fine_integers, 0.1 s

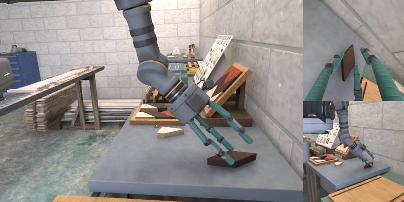R 714 -95 47, 62 -38 -69, 59 -36 72, 65. Base. Camera 385 -559 338, 22 93 -28, 97 -25 -4
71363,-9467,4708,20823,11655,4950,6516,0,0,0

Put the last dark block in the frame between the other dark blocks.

71234,-9088,6592,20828,11643,4944,6191,-1,5,0
